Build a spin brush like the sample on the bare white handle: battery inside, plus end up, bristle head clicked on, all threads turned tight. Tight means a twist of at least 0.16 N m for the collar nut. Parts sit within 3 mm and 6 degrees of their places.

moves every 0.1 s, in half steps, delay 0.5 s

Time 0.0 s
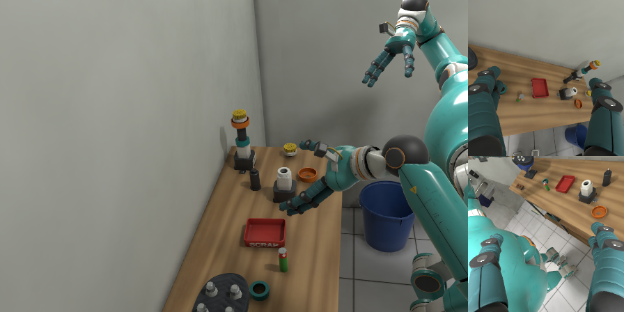C533 R596631530454560435451543576126t500425646i512574647m488574647e658640618 L521633427430549552533456584126t500575645i512426647m488426647e593649344

hold
R502494499 L502492499
R502478499501500502500e489488501 L502476499501500502500e490496503
R504458498e484474500 L504456498e485482506
R504446498501500502500e489460497 L504444498501500502500e487466505
R502444499501500502500e495454496 L502440499e490456503
R502448499e497458495 L502446499e496452502
R500456500e496466493 L500458500e503454501
R496472502499500498500e498478492 L496476502e509462500
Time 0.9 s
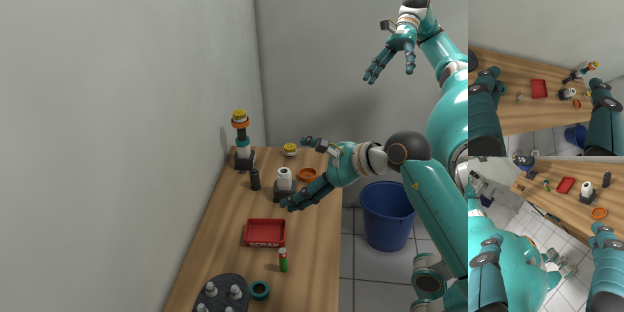C533 R597627530453560435450542576126t500425646i512574647m488574647e657638618 L522629426430548553533456584126t500575645i512426647m488426647e592648344

R492492502498500496500e496496493 L494496501498500496500e503480501
R495504503e493508495 L494508501e497498504
Re492508498
hold
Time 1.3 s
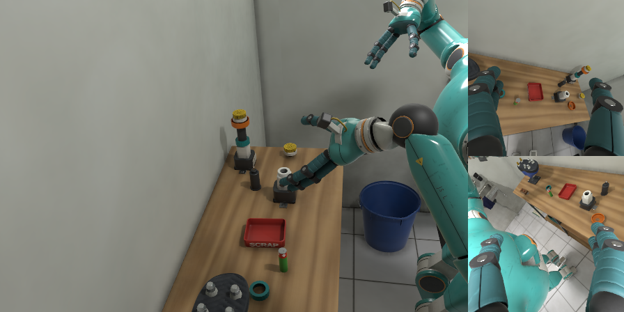C533 R598615530452560436450541576126t500425646i512574647m488574647e656629617 L522617426430547553533456583126t500575645i512426647m488426647e590639345

R502498499500500500500
hold
R500498500 B500501500
B501504500
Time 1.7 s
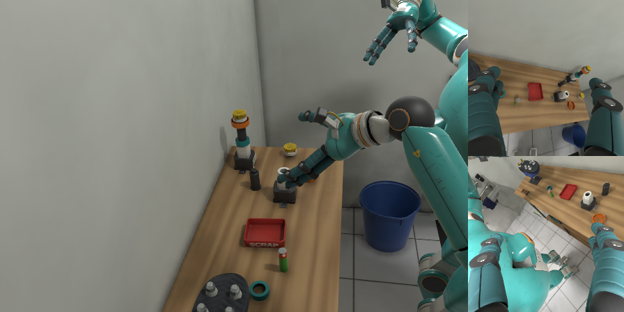C533 R596614530454560435450543575126t500425646i512574647m488574647e655627615 L521616427430549553533456584126t500575645i512426647m488426647e590635345

B501509500
B502513500
B502517500
B502520500
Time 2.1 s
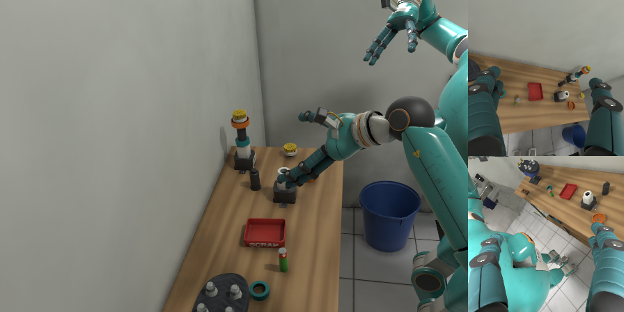C533 R597614530454560435450543575126t500425646i512574647m488574647e654628615 L521616427430549553533456584126t500575645i512426647m488426647e590635345

B503523500
B504526500
B504529500
B504532500
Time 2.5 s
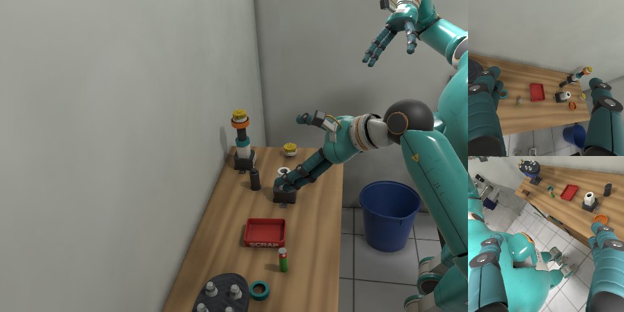C533 R595614527454560435450543575126t500425646i512574647m488574647e653628613 L519616423430549553533456584126t500575645i512426647m488426647e588635342

B504534500
B505536500
B505537500
B505538500
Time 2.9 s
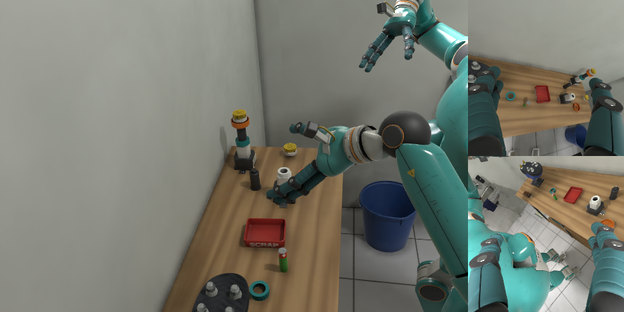C533 R590614517454560435450543575126t500425646i512574647m488574647e648628604 L515616414430549553533456584126t500575645i512426647m488426647e584635334

B505539500
B505539499
B505539499
B505538500
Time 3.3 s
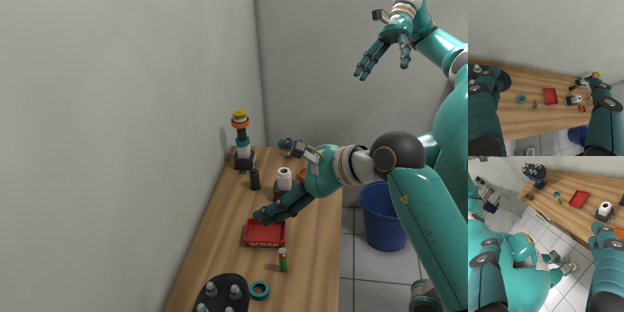C533 R583613504454560435450543575126t500425646i512574647m488574647e642628591 L508616400430549553533456584126t500575645i512426647m488426647e577635321

B505537500
B505535500
B505533500
B504531500
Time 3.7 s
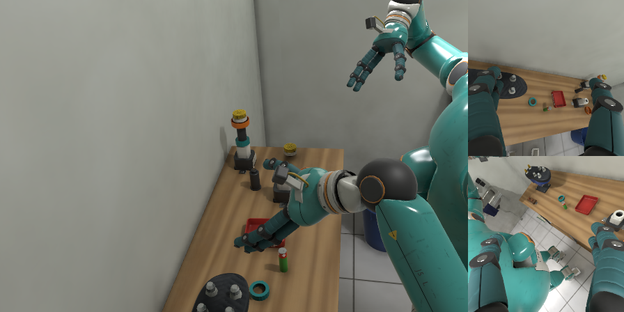C533 R576613489454560435451543575126t500425646i512574647m488574647e634628576 L500616385430549553533456584126t500575645i512426647m488426647e570635306

B504528500
B503525500
B503522500
B502519500
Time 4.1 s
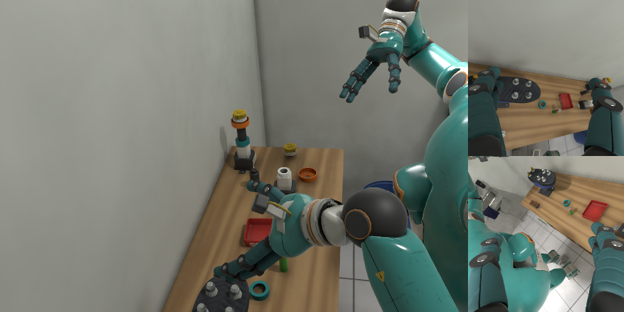C533 R568613475454560435451543575126t500425646i512574647m488574647e627628561 L493616371430549553533456584126t500575645i512426647m488426647e562635292

B502515500
B502511500
B501507500
hold
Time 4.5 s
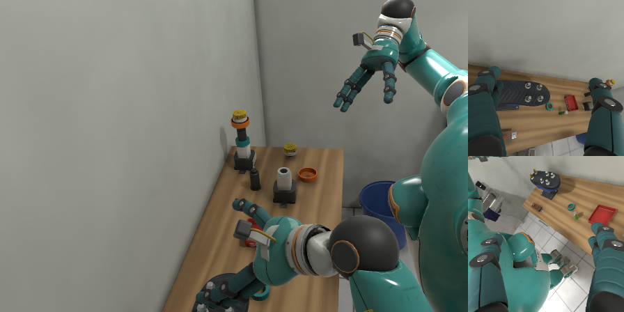C533 R563613464454560435451543575126t500425646i512574647m488574647e621628550 L487616361430549553533456584126t500575645i512426647m488426647e556635280

hold
hold
hold
hold
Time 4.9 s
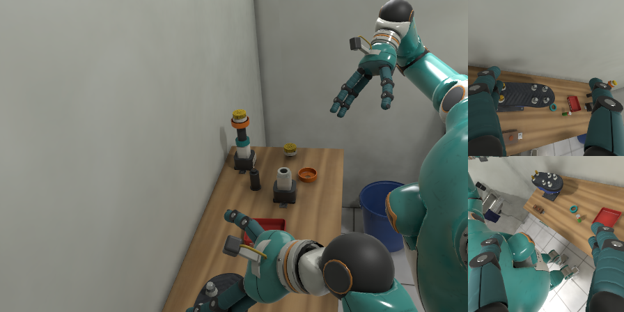C533 R560613459454560435451543575126t500425646i512574647m488574647e618628544 L485616355430549553533456584126t500575645i512426647m488426647e553635274

hold
hold
hold
R488508495502500499500t500507500i500493500m500493500
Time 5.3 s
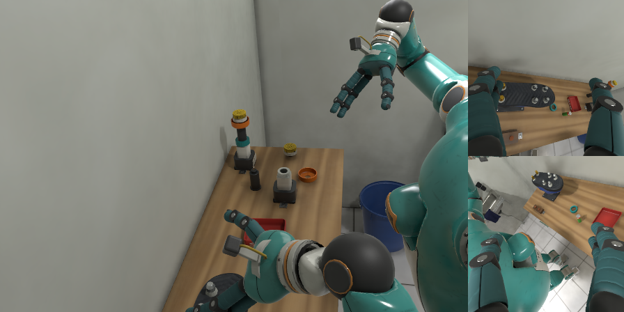C533 R560613459454560435451543575126t500425646i512574647m488574647e618628544 L485616355430549553533456584126t500575645i512426647m488426647e553635274

R476518490505500497500t500512500i500488500m500488500
R467528486510500492500t500511500i500489500m500489500
R462538485512502489500t500509499i500490499m500490499
R459544484517502489500t500507500i500489500m500489500
R458546482518502488500t500506500i500489500m500489500
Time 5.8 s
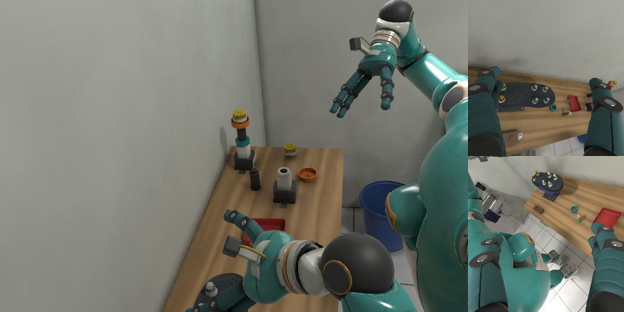C533 R560613459454560435451543575126t500425646i512574647m488574647e618628544 L485616355430549553533456584126t500575645i512426647m488426647e553635274

R459546484517502486500t500506500i500488500m500488500
R461548483516502487500t500507500i500489500m500489500
R461548483517500489500t500507500i500489500m500489500
R461548483518500488500t500508500i500488500m500488500
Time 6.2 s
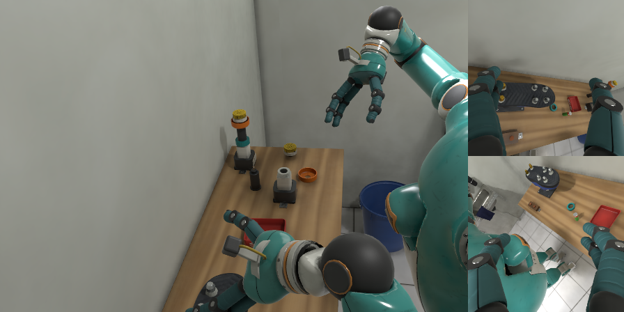C533 R553619456457567439453541578106t500438646i512560647m488560647e615621544 L485616355430549553533456584126t500575645i512426647m488426647e553635274

R461546483518502488500t500508500i500488500m500488500
R462548485518502488500t500509500i500488500m500488500
R462548485516502487500t500509500i500495500m500495500
R462548485516502487500t500509500i500495500m500495500
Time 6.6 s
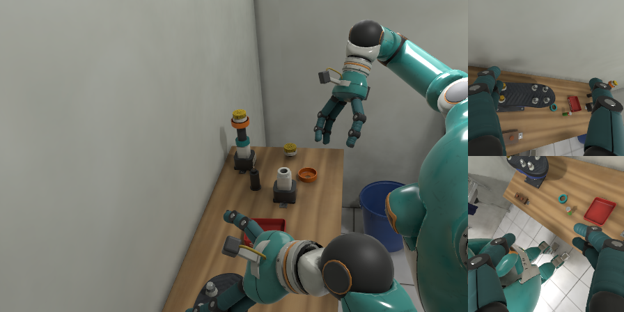C533 R545630452463578449458535583084t500446646i512547647m488547647e600617541 L485616355430549553533456584126t500575645i512426647m488426647e553635274

R463548482518502488500t500512500
R463550482518502488500t500503499i500497499m500497499
R462548485517502489500t500513497i500488497m500488497
R462548485517502489500t500502500i500499500m500499500
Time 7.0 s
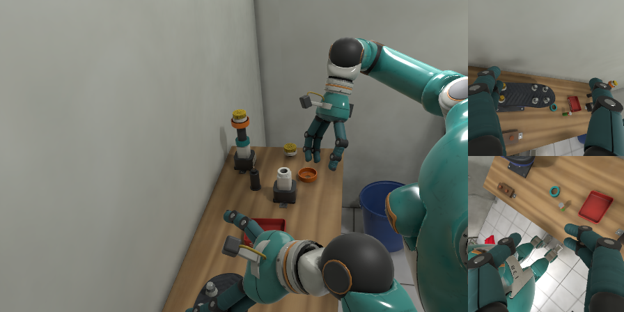C533 R536640449471587460461528588061t500455646i512533647m488533647e583619535 L485616355430549553533456584126t500575645i512426647m488426647e553635274

R464550484519502489500t500513498i500492499m500492499
R464550484519502489500t500500501i500505501m500505501
R464550484517502489500t500499501
R464550485517502489500
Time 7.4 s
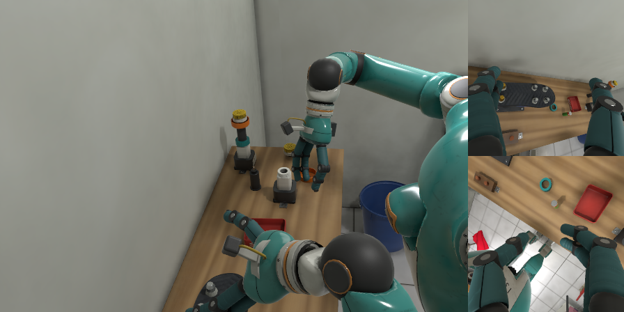C533 R528651446480594471465521591045t500466646i512529647m488529647e570621527 L485616355430549553533456584126t500575645i512426647m488426647e553635274

R464550485518500488500
R464550485517500489500
R470544487512502493500
R476536490507502496500
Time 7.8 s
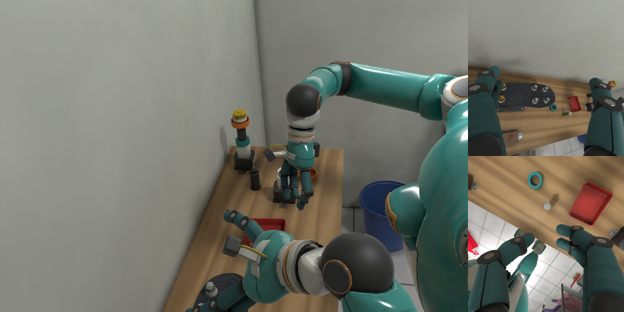C533 R520662443489598484467512594030t500475644i512523646m488523646e559623517 L485616355430549553533456584126t500575645i512426647m488426647e553635274

R485528494504500498500
R492520498
R496510497
hold
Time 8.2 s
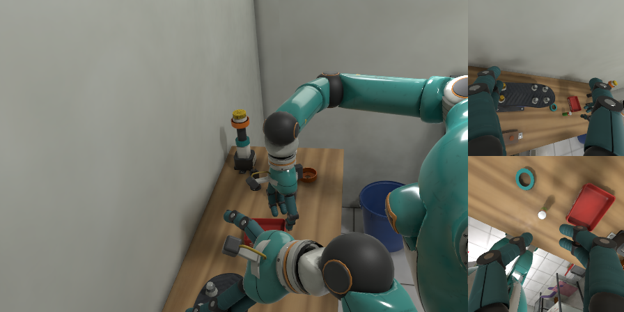C533 R513672440498600496469503595039t500471646i512528646m488528646e551626506 L485616355430549553533456584126t500575645i512426647m488426647e553635274

R500500500
hold
R502500499t500505500i500497501m500496501
R507504492i500496501
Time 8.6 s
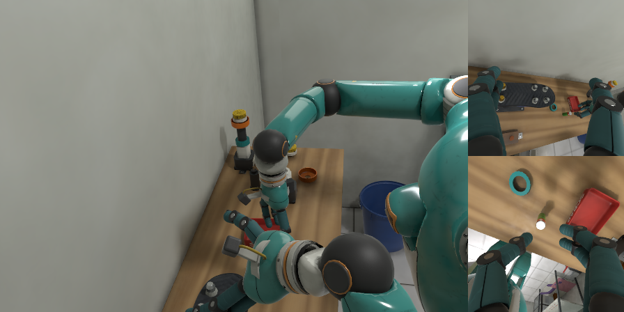C533 R509679438501600500469500595039t500471646i512528646m488528646e548628501 L485616355430549553533456584126t500575645i512426647m488426647e553635274

R510512485501500502500i500495500m500495500
R509534488t500504499
R507554492t500501500
R504558498
R502546499
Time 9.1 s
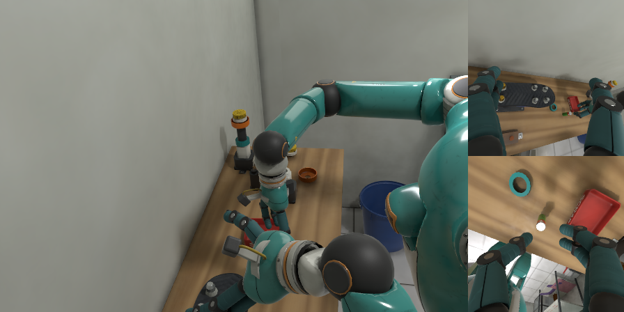C533 R509679438500600500469500595038t500472646i512528646m488527646e548628501 L485616355430549553533456584126t500575645i512426647m488426647e553635274

R500534500
R500524500
hold
R500504500
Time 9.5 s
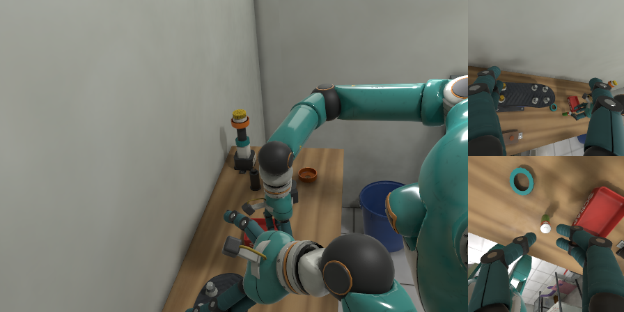C533 R511686436500600500469500595029t500477645i512523647m488523647e548632500 L485616355430549553533456584126t500575645i512426647m488426647e553635274

hold
hold
Rt500505500i500496500m500496500
Ri500495500m500495500
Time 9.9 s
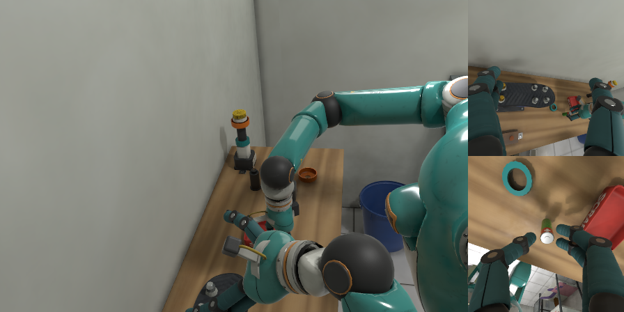C533 R511694436500600500469500595029t500477646i512523647m488523647e549636500 L485616355430549553533456584126t500575645i512426647m488426647e553635274

Rt500505500i500495500m500495500
Rt500505500i500495500m500495500
Rt500505500i500495500m500495500
Rt500505500i500495500m500495500
Rt500500499i500495500m500499500
